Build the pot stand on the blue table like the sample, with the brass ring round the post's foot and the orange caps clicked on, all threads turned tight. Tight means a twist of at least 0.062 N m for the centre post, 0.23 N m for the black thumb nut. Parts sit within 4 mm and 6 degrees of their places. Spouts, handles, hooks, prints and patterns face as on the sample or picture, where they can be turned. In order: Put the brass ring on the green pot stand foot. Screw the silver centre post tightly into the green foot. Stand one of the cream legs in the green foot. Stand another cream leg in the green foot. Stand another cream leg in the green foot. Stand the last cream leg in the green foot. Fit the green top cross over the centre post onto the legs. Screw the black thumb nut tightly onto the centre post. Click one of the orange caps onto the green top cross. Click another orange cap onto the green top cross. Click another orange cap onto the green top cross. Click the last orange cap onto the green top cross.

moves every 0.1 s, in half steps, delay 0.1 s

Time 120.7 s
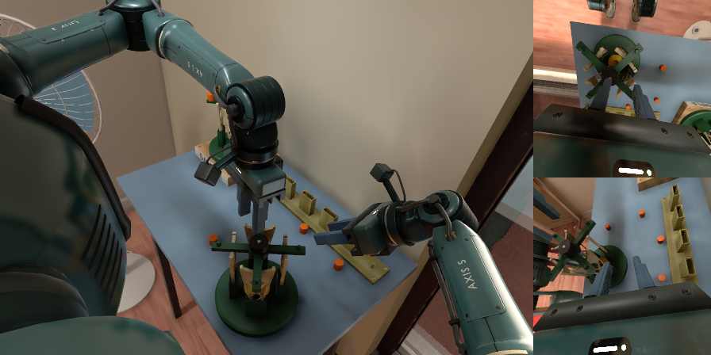C540 R533620352442568544572518567038e551577254 L496605349499600494440504580038e443541403

R519524515488534492500 L467510541494464503500e445512526
R519522515488534492500 L469512543494464503500e444510525
R516526515488536492500 L467518541493464504500e440508523
R518524513488536492500 L469518540493464504500e441512519
R518524513486536494500 L470518538494464503500e440514517
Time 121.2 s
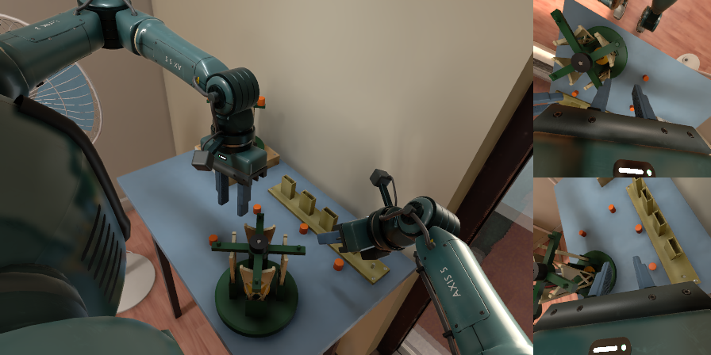C540 R538627356464578552592519536038e552575253 L487609361500599487415506553038e428544409

R518522513487536495500 L470520538494464503500e440512515
R516524512489534494500e502488511 L470524538494464503500
R517526509488534492500 L473526536493464504500
R517524509488536492500 L475530534493464504500
R515528511486536494500 L477538532494464503500
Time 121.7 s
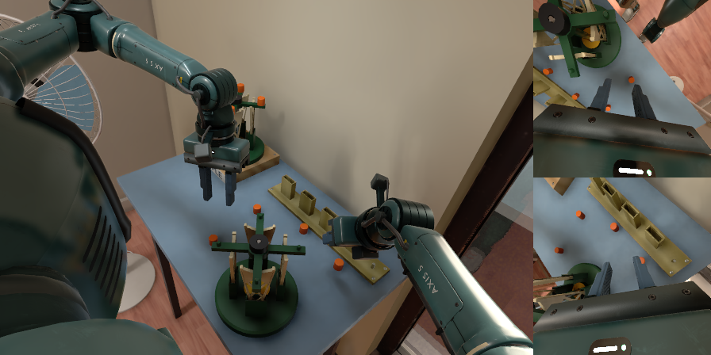C540 R542634358486585551599515503038e553572256 L479617371502598481403506522038e413547412

R517526509486536494500 L479540527494464503500
R515526508488536492500 L482544525493464501500
R514528503488536492500 L486548521493464501500
R513528505488534492500 L488550516494464503500
R511528503486534494500 L491550511493464504500
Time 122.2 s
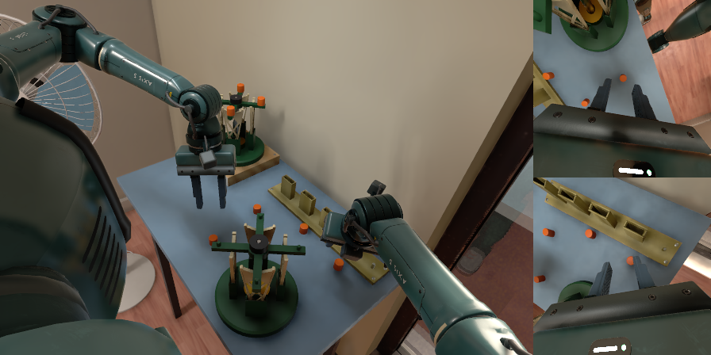C540 R546640360505590543596508473038e551573264 L476628376507597477401505491038e404553412

R510528502486536494500 L495552507493464504500
R508528500489534494500 L498554504494464503500
R506526497492526494500 L499554501493464501500
R503522497493518495500 L500552500493466501500
R501512499496510498500 L501544499496474501500
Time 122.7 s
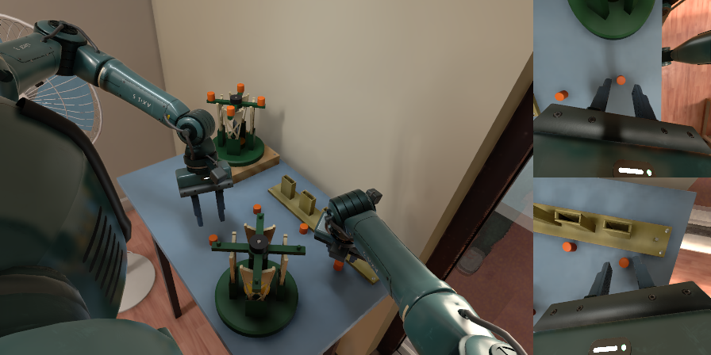C540 R548647360519593531586500449038e548576271 L475642377513596474409501459038e402560411

L501534499499482501500
L501518499
hold
R500500500 L501500501499500499500
hold
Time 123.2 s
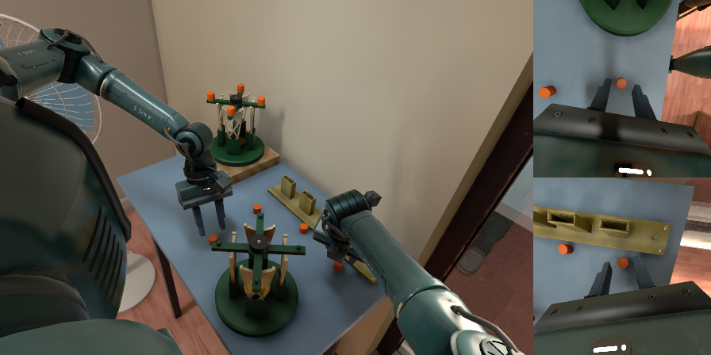C540 R548647360519593530585499448038e547576272 L475646377515595474412500452038e403562411

L500500500500500500500
hold
hold
L501516499
L501532499
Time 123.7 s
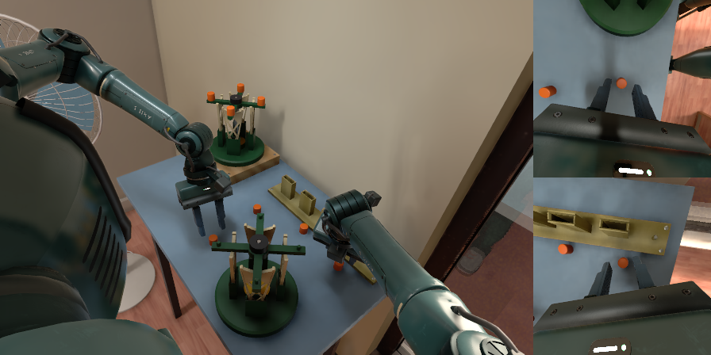C540 R548647360519593530585499448038e547576272 L475648377515595474412501452038e403562411

L500540497e514514498
L499534499499500499500e511510498
L500522500
L500508500
hold
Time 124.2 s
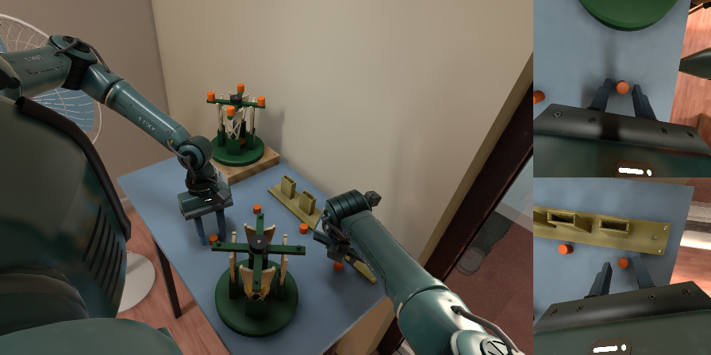C540 R548647360519593530585499448038e547576272 L475655377515595473412501452038e405565410

L500498500500500500472
hold
hold
hold
hold
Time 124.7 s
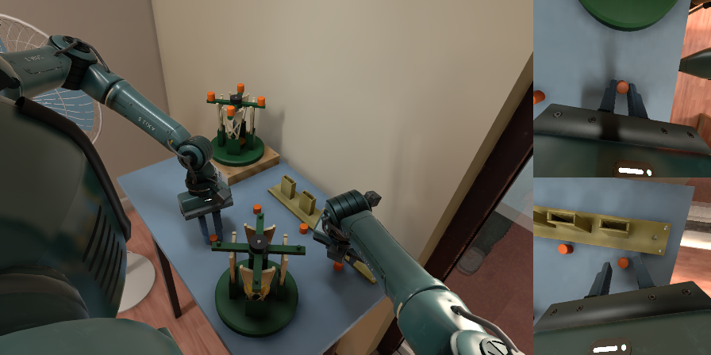C540 R548647360519593530585499448038e547576272 L475654377515595473412501452019e405565410

hold
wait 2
L500470500
L500438500
L500410497
L502398493
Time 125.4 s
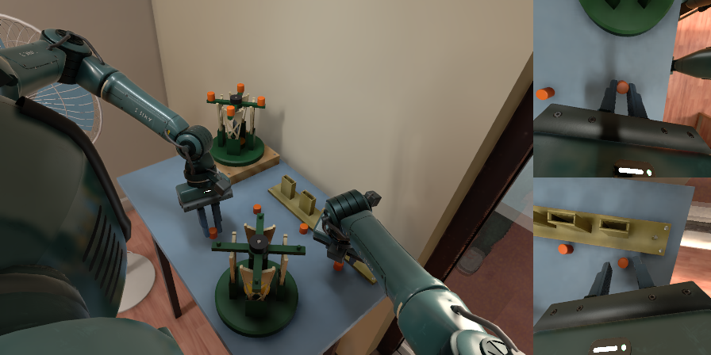C540 R548647360519593530585499448038e547576272 L475643377515595474412501452019e402560411

L506394480500500503500
L509400465
L514408447e521462505
L518420431
L522434417
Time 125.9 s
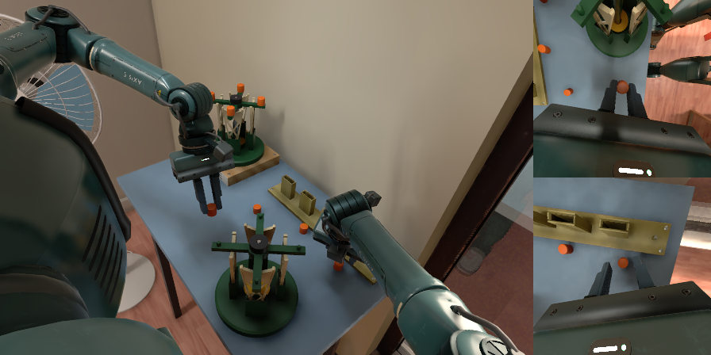C540 R548647360519593530585499448038e547576272 L478618366515595473412500452019e404551412

L524446408
L524456408
L520466416
L515486440
L510502466
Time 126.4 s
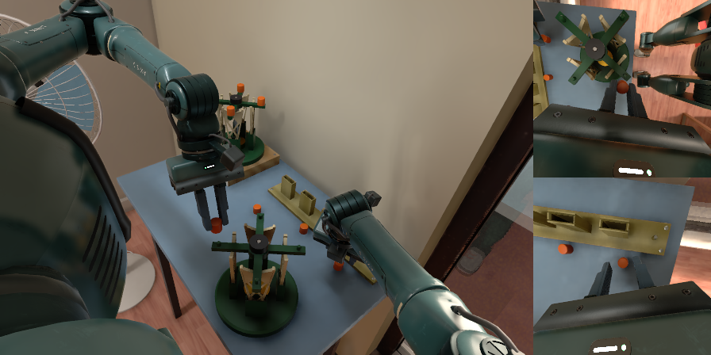C540 R548647360519593530585499448038e547576272 L484607344514595474412500452019e423547410

L505506487e510500499
L500504497e503498500
Le499498501
hold
L500504500
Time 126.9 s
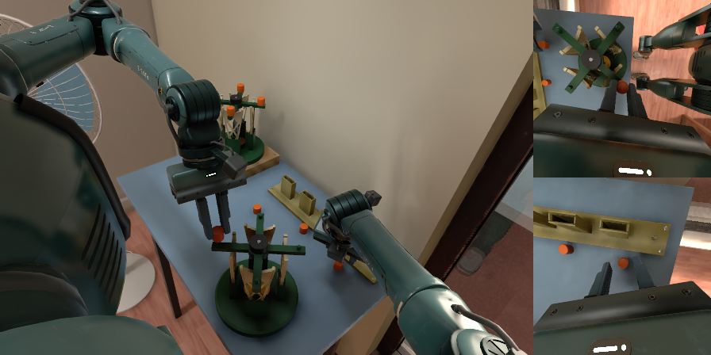C540 R548647360519593531585499448038e547576272 L484608342514595473412500452019e425547410

L500514500499500499500
L500526500
L500536500
L500536500
L500524500
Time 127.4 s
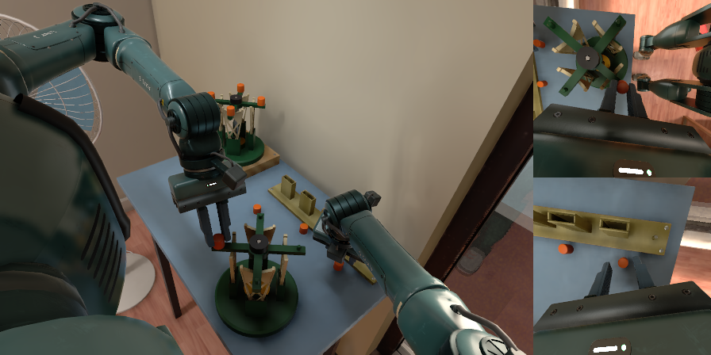C540 R548647360520593531585499448038e547576272 L485613342516595472412500452019e424550410

L500520500500498500500
L500510500
L500500500
L500498500
hold
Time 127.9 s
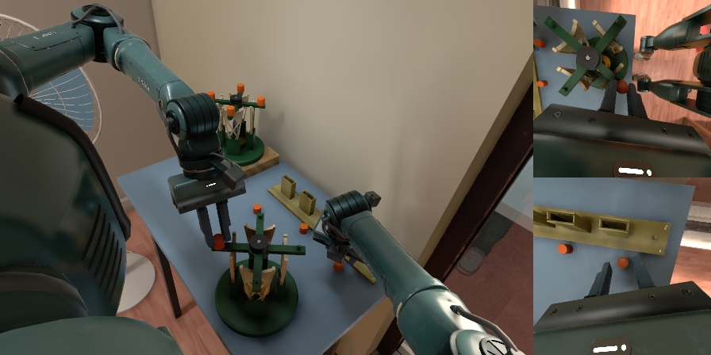C540 R548647360519593530585499448038e547576272 L485613342516595473413500451019e424551410

hold
hold
R499518499 L500498500500500500513
R499534499
R499542499
R500536500
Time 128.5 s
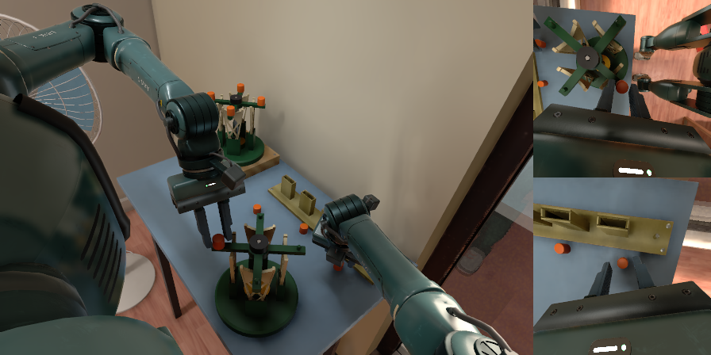C540 R548652360519593530585499448038e546578272 L484613342516595473413501451032e424550410

R500522500
hold
hold
R500500500500500500472
hold
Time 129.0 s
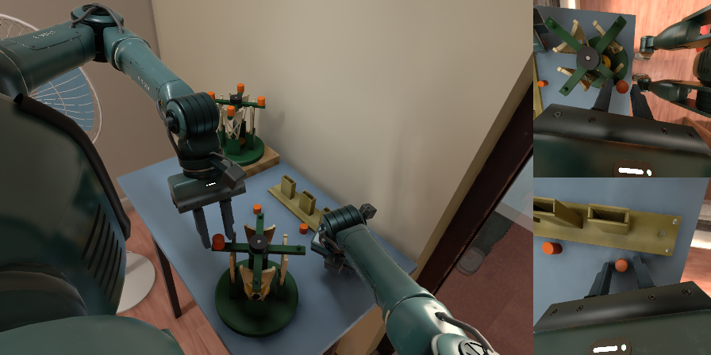C540 R548656360519593530585499448038e545580272 L485613342516595473413501451032e424550410

hold
hold
hold
hold
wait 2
R500470500 L501476504500496500500
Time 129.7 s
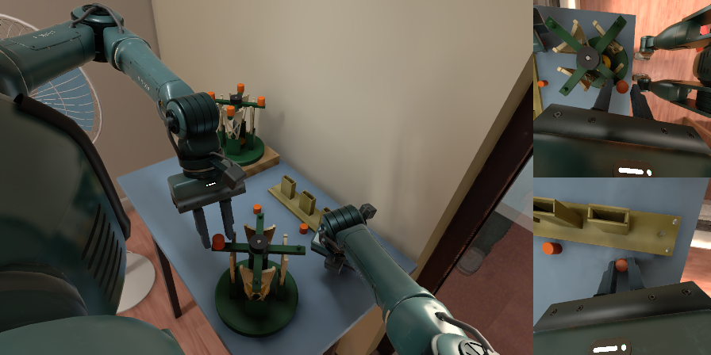C540 R548656360520593530585499448019e545580272 L485613342516595473413501451032e424550410

R499438499 L502456511500490500506
R496410498e514480495 L509462533500482500500e477472505
R493400495499498501500e525452488 L515484554500476500500
R485396489e527438488 L522512575500468500500
R474398481 L523532584500464500500
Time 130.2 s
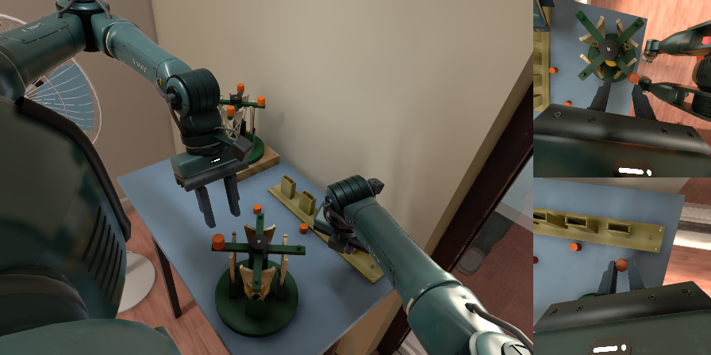C540 R545631358519593531586500449019e551569269 L488608355522595477425501433038e417547411

R456408470 L523546587500462500500
R445418461 L523550587500462500500
R433432453 L522552586499462499500
R424444447 L522552586500462497500
R424456447 L522552586501462499500
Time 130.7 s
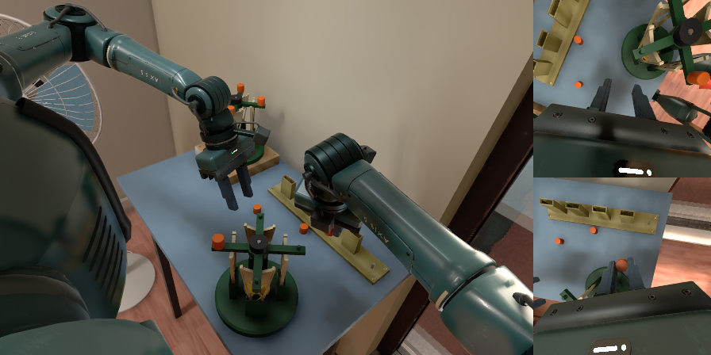C540 R529611347519593531586500448019e554561264 L494622379529594485453501412038e410553412

R431466452 L522552586501462499500e499516499
R452486465 L522554583500462500500e504514499
R471504480 L522558580500462500500
L520566572501462499500
L517570563501464499500
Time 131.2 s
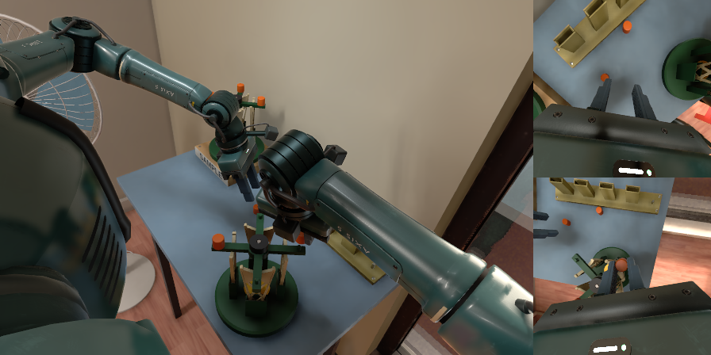C540 R520609341519593530586500448019e554560264 L499635398533594495482501402038e411558411

L510564540500472497500
L503550519499480499500
L501528504500490500500
L501508501
hold
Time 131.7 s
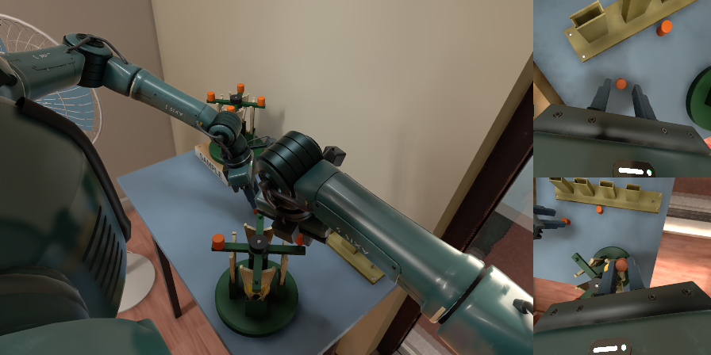C540 R520609341518593530586500448019e554560264 L500646404534594500498500400038e414564410

hold
hold
R499516499
R497530497
R497538497501500499500e499514496
R500538500
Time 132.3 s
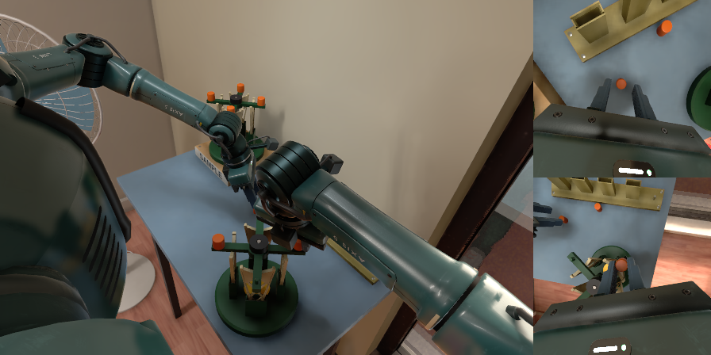C540 R519614340519593531586500448019e554563263 L500646404534594500497501400038e414564410

R500526500
R499522499
R499512499
R499502499
R499500499
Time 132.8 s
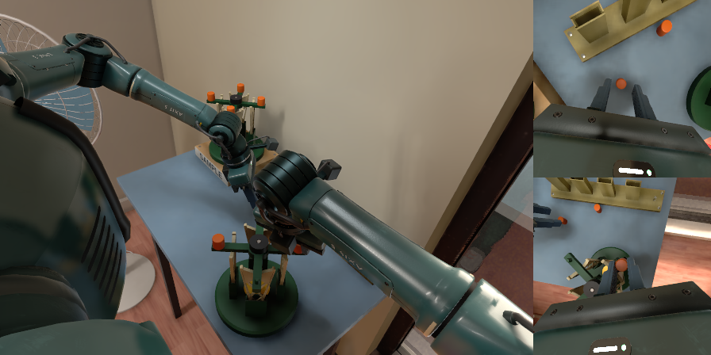C540 R519614340520593532586499448019e554563263 L500646404534594500497501400038e414564410

hold
hold
L500500500
R499500499499500501513 L500504500
L500518500
L501532499500498497500
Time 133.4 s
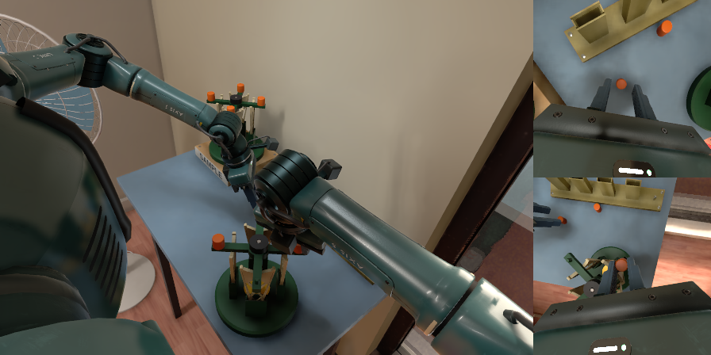C540 R519614340519593531586500448026e554563263 L500647404534594500497501400038e414564410

L503538500
L500536500
L500522500
hold
hold
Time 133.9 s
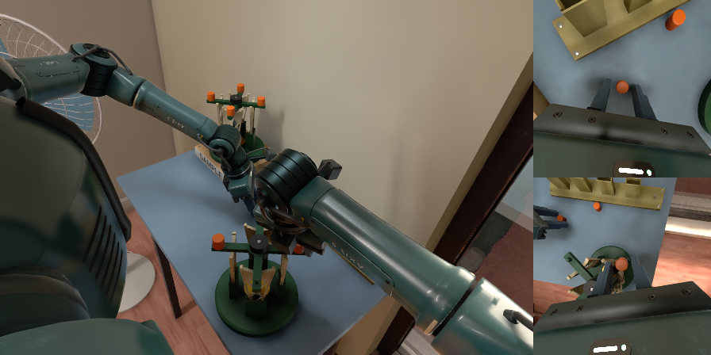C540 R519614340519593531586500448032e554563263 L500654404535594500498501400038e415568409

L500500500500500500472
hold
hold
hold
hold
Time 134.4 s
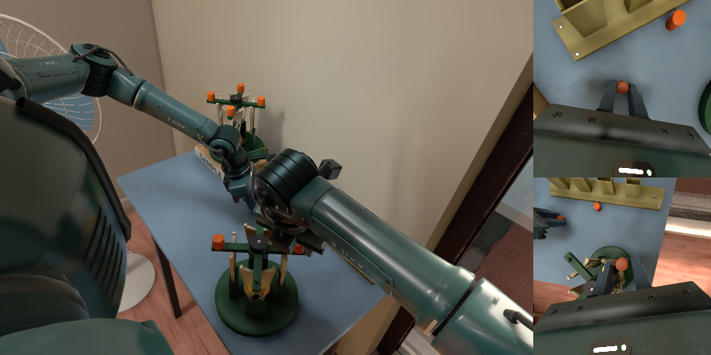C540 R519614340519593531586500448032e554563263 L500654404535594500498501400020e415568409

hold
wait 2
R503474497 L500474497e497480506
R510452488500500500528 L499444493
R531446463 L501420477
R549456438 L502414458
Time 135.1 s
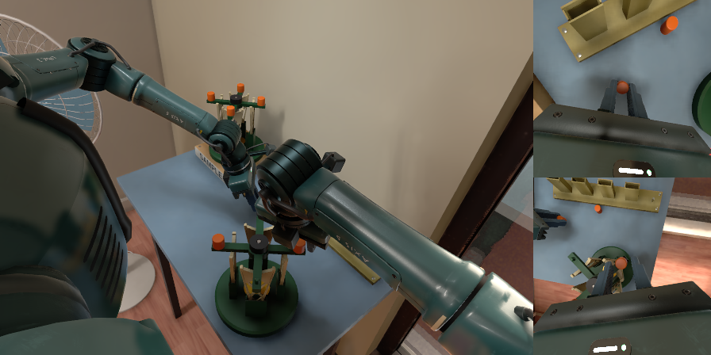C540 R521608338519593531586500448039e556559259 L500647403535594500498501400019e413563410

R566470421 L504414445501502501500
R569482415 L503418438
R570492417e491482378 L503422432
R564500422 L502424428
R546508444 L503426427
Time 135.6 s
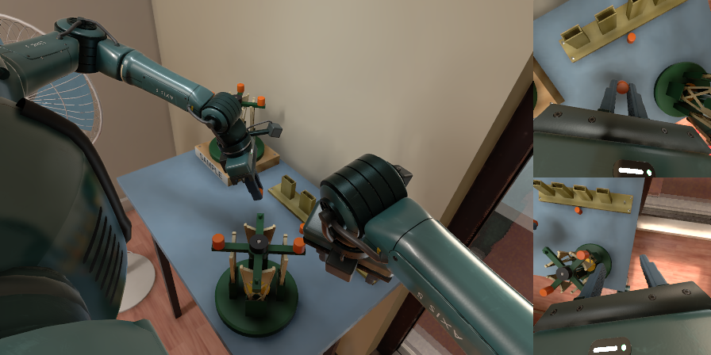C540 R538602317519593531586500448060e555554228 L501625387535594500498501400019e414555411

R525516468 L503428427e531464498
R509512489 L503430427
R503506497 L502436425
L501454431
L502478441
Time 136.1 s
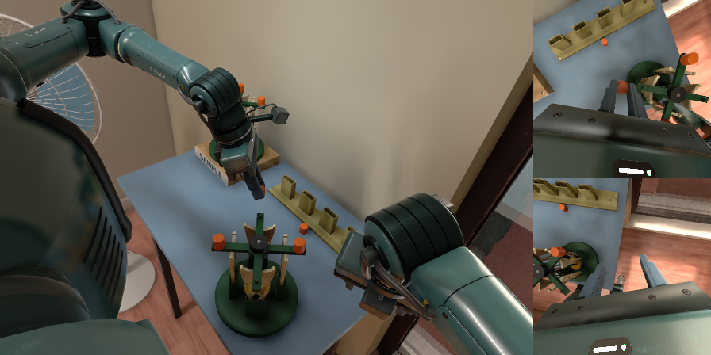C540 R543604311519593531586500448060e553555222 L502606367535594500498501400019e424547410

L503506462
L502524482
L500520494
hold
hold
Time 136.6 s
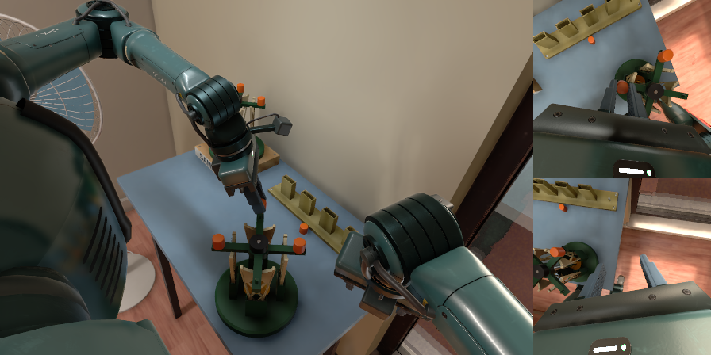C540 R543604311519593531586500448060e553555222 L502608360535594500498501400019e428548409

L500516500
L500530500
L501538499497500500500
L501536499
L500524500
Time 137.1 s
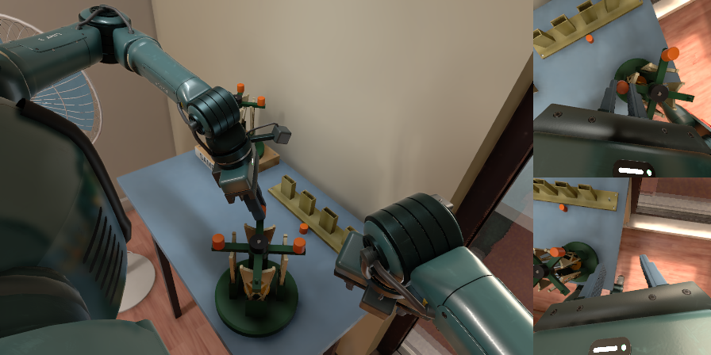C540 R543604311519593531586500448060e553554222 L503613360535594499498500400019e428552409

hold
L499514501
L499504501
L499502501
hold
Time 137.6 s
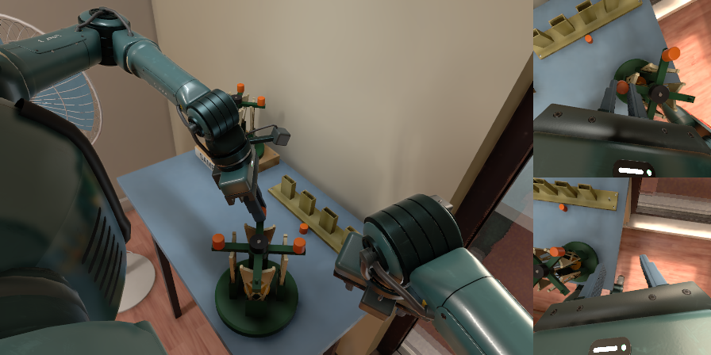C540 R543604311519593531586500448060e553555222 L502613360535594499497500400019e428552409

hold
hold
L500512500
L500524500
L500534500e506510497
L499544501
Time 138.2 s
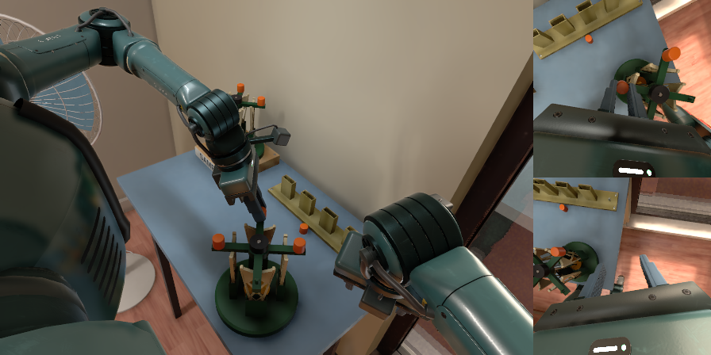C540 R542604311519593531586500448060e553554222 L503613360537593499498500400019e427552409

L497546500
L499542501
L499532501
L499520501
L499510501
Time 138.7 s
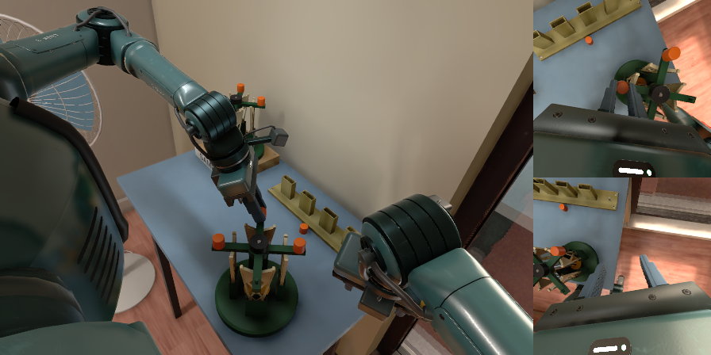C540 R543604311519593531586500448060e553555222 L502613360537593499497500400019e427552409

L499500501
hold
L500498500
hold
hold
